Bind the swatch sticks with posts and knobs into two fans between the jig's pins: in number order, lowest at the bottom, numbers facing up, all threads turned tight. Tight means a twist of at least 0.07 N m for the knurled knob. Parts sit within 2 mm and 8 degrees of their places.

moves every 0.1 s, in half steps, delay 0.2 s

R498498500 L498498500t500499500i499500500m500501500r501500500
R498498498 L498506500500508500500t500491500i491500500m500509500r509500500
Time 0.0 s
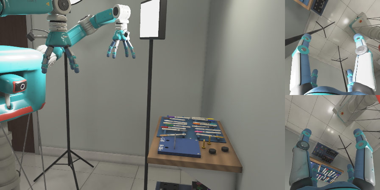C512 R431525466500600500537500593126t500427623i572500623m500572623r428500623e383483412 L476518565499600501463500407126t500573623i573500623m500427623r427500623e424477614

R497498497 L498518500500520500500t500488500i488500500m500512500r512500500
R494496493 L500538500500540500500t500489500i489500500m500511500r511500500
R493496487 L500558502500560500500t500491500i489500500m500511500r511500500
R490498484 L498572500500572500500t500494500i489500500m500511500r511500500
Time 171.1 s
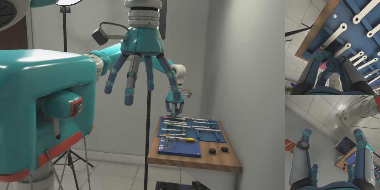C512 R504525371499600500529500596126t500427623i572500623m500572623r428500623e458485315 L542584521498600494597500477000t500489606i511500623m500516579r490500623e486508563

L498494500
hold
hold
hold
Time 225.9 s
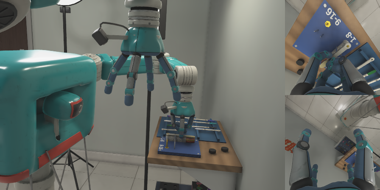C512 R504525371499600500529500596126t500427623i572500623m500572623r428500623e458485315 L540580457500600500401500516000t500488605i510500622m500516579r489500622e523521527

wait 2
Lt500498498i508500499r492500499
Lt500498499i509500500r491500500
Li509500499r491500499
Lt500498499i505500501r495500501
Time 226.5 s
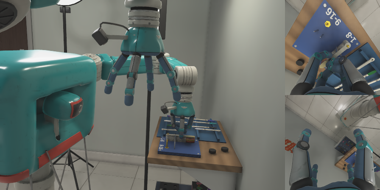C512 R504525371499600500529500596126t500427623i572500623m500572623r428500623e458485315 L540580457500600500401500516000t500488605i512500621m500516578r487500622e523521527

Lt500498499i500500501r501500501
Li497500502r503500502
Lt500497497r504500501
Lt500497495
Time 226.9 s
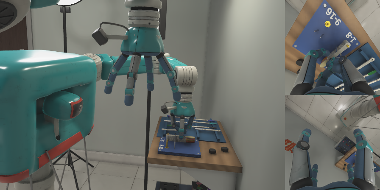C512 R504525371499600500529500596126t500427623i572500623m500572623r428500623e458485315 L540580457500600500401500516000t500489607i518500622m500516579r481500623e523521527

Lt500497496
hold
hold
L498486500
L501476504
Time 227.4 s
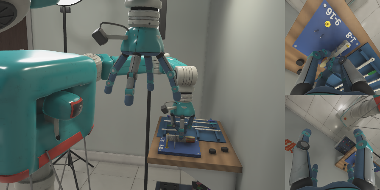C512 R504525371499600500529500596126t500427623i572500623m500572623r428500623e458485315 L540580457500600500401500516000t500488605i515500623m500516579r485500623e523521527

L512468516500498500500
L523466532
L543476554500496500500t500498499
L559488575500496500500
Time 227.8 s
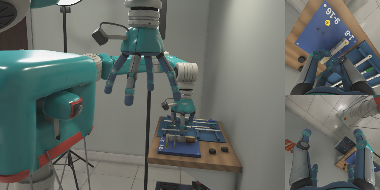C512 R504525371499600500529500596126t500427623i572500623m500572623r428500623e458485315 L542576459500600500401500515000t500488605i515500623m500516578r485500623e521518529

L568496585500496500500t500498499
L568496585500496500500t500498499
L568496585500496500500e485496524
L567498584502496498500t500497497e486494519
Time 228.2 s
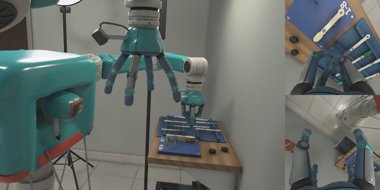C512 R504525371499600500529500596126t500427623i572500623m500572623r428500623e458485315 L555574475500600500401500512000t500488607i515500623m500516578r485500623e517518537

L559506575502496498500t500497496
L548512561500496500500
L530514536
L512514516t500497497
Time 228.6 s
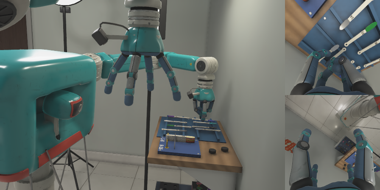C512 R504525371499600500529500596126t500427623i572500623m500572623r428500623e458485315 L569575492500600500400500509000t500488606i515500623m500516579r485500623e515518540

L501510504
L498502500
Lt500498498
hold
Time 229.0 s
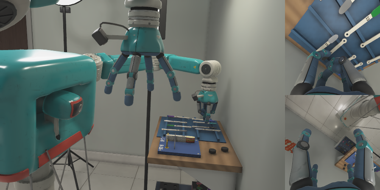C512 R504525371499600500529500596126t500427623i572500623m500572623r428500623e458485315 L572578495500600500400500508000t500488605i515500623m500516578r485500623e515519540

Lt500498499
hold
Lt500498499
Lt500498499
L498498500
L498504500t500497497
L498512500t500497496
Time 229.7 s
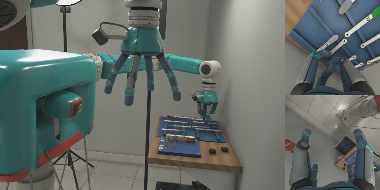C512 R504525371499600500529500596126t500427623i572500623m500572623r428500623e458485315 L572578495500600500400500508000t500489607i515500623m500516579r485500623e515519540

L498522500
L500528500
L500522500
L498514502
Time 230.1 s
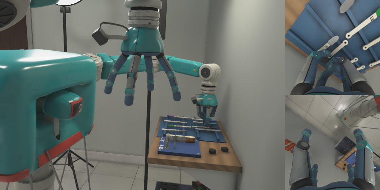C512 R504525371499600500529500596126t500427623i572500623m500572623r428500623e458485315 L572583495500600500400500508000t500488605i515500623m500516579r485500623e516521539

L498504500
hold
hold
Lt500498499
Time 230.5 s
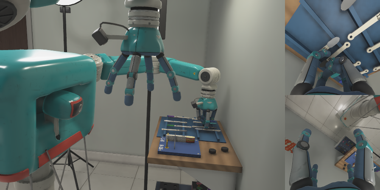C512 R504525371499600500529500596126t500427623i572500623m500572623r428500623e458485315 L572585495500600500400500508000t500488605i515500623m500516578r485500623e516522539

Li495500500r505500500
Lt500498499
Lt500498499
hold
Lt500497497
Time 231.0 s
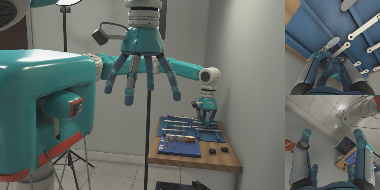C512 R504525371499600500529500596126t500427623i572500623m500572623r428500623e458485315 L572585495500600500400500508000t500489607i511500624m500516579r489500623e516522539

Lt500497496i498500499r502500499
Li497500499r504500499
Li496500499
Li495500498r505500498
Lr505500498
Li495500497
Lr506500497
Li495500497
L498496500
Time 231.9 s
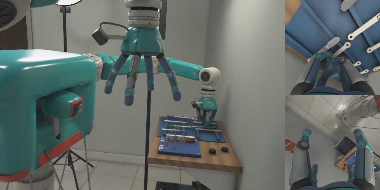C512 R504525371499600500529500596126t500427623i572500623m500572623r428500623e458485315 L572585495500600500400500508000t500488605i510500623m500516578r490500624e516522539

L498488500
L498474500
L498458500
L495446497
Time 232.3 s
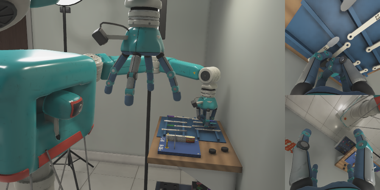C512 R504525371499600500529500596126t500427623i572500623m500572623r428500623e458485315 L572582495500600500400500508000t500488605i510500623m500516578r490500623e515521540

L486450481
L473460459500502500500
L456478432500504500500
L443490410500504500500
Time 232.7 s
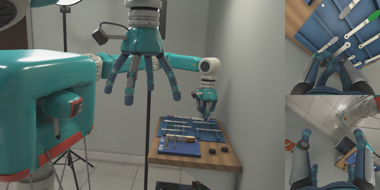C512 R504525371499600500529500596126t500427623i572500623m500572623r428500623e458485315 L569573490500600500400500509000t500488605i510500623m500516579r490500623e515518539

L437496399500504500500
L435498398500504500500e523498456
L435498398500504500500e528498449
L435498398500504500500e530498440
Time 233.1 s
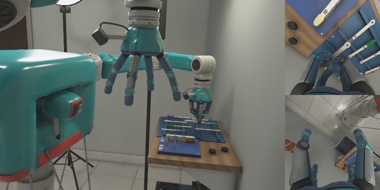C512 R504524371499600500529500596126t500427623i572500623m500572623r428500623e458484315 L556572470500600500401500512000t500488605i510500623m500516578r490500623e520517532

L435498400
L438496403500504500500
L451496425
L467498452
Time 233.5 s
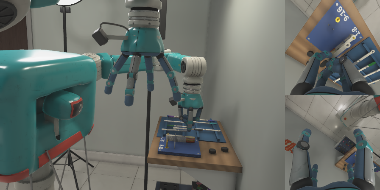C512 R504525371499600500529500596126t500427623i572500623m500572623r428500623e458485315 L543572448500600500401500515000t500488605i510500623m500516578r490500623e525517518

L483498477
hold
hold
hold
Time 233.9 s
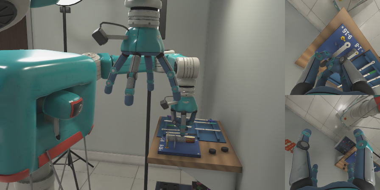C512 R504525371499600500529500596126t500427623i572500623m500572623r428500623e458485315 L538572441500600500401500515000t500488605i510500623m500516579r490500623e527518513

hold
L498504500
L498510500
L496518501
L496522499
L496522499
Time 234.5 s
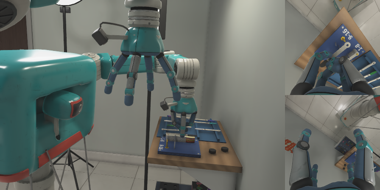C512 R504525371499600500529500596126t500427623i572500623m500572623r428500623e458485315 L538574441500600500401500515000t500488605i510500623m500516578r490500623e527519513

L498520500
L500522502
L500524500
L498522500
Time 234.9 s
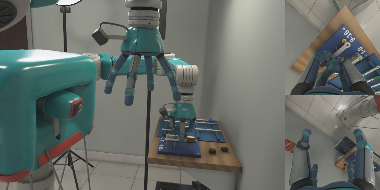C512 R504525371499600500529500596126t500427623i572500623m500572623r428500623e458485315 L538579441500600500401500515000t500488605i510500623m500516578r490500623e527522513

L498514500
L498506500
hold
hold
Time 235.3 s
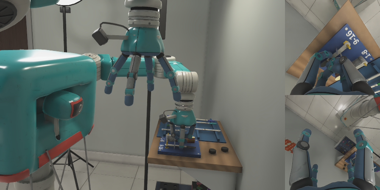C512 R504525371499600500529500596126t500427623i572500623m500572623r428500623e458485315 L538584441500600500401500515000t500488605i510500623m500516579r490500623e527524513

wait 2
Li508500499r494500500
Li509500500r491500500
Li509500500
Li505500500r495500500
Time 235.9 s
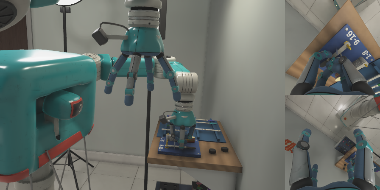C512 R504525371499600500529500596126t500427623i572500623m500572623r428500623e458485315 L538584441500600500401500515000t500488605i514500622m500516578r487500623e527524513

Li499500500r501500500
Lt500498499
Li497500501
Lt500498499
Lt500498499
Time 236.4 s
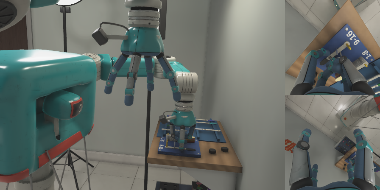C512 R504525371499600500529500596126t500427623i572500623m500572623r428500623e458485315 L538584441500600500401500515000t500488605i517500623m500516578r484500623e527524513

Lt500498499i499500500
hold
Lt500497497
L498496500t500497496
L498486500
L498474502500498500500
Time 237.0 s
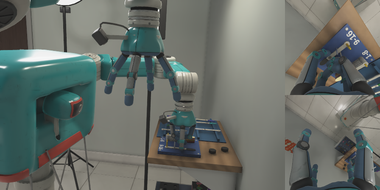C512 R504525371499600500529500596126t500427623i572500623m500572623r428500623e458485315 L538584441500600500401500515000t500489607i516500623m500516579r485500623e527524513

L499460506500494500500t500497497
L499450515500486500500
L502460538500462500500
L506476564500438498500t500498498
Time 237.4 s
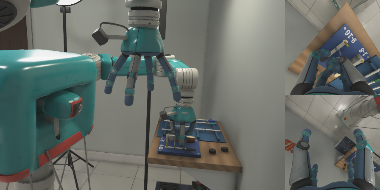C512 R504525371499600500529500596126t500427623i572500623m500572623r428500623e458485315 L538578442500600500401500512000t500488605i516500623m500516578r485500623e527520514

L508490582500420498500
L507494590498410500500t500498499
L508498592498408500500e458482581
L508498594500408500500t500498499
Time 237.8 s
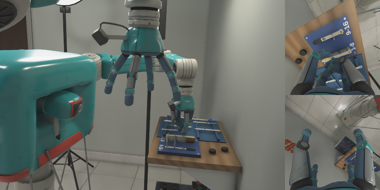C512 R504525371499600500529500596126t500427623i572500623m500572623r428500623e458485315 L540574457501600500407501464000t500488605i516500623m500516578r485500623e521518529

L508496592500408500500t500498499
L508496592500406500500
L508498592500406500500t500497497
L510498594500406500500t500497496
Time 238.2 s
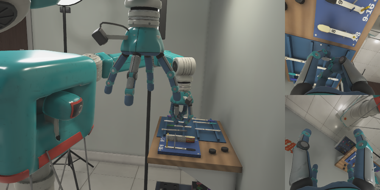C512 R504524371499600500529500596126t500427623i572500623m500572623r428500623e458485315 L542574477500600500451500413000t500489607i516500623m500516579r485500623e511514544

L510498594500408500500
L508498594500408500500
L508496592500408498500
L508496592500406498500
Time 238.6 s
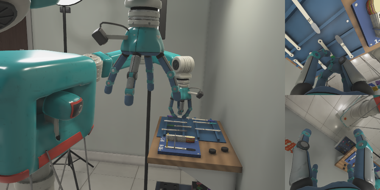C512 R504524371499600500529500596126t500427623i572500623m500572623r428500623e458485315 L544574497500600500519500402000t500488605i516500623m500516578r485500623e499511555

L508498592500408500500
L508498592500410500500
L508504582500420500500
L506512566500434500500t500498499
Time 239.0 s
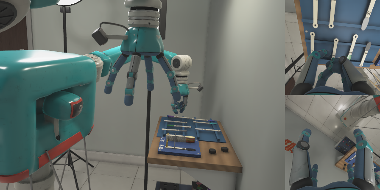C512 R504524371499600500529500596126t500427623i572500623m500572623r428500623e458485315 L546574517500600500578500437000t500488605i516500623m500516578r485500623e489508562

L503516540500460500500
L502516518500482500500t500498499
L499508504t500498499
hold
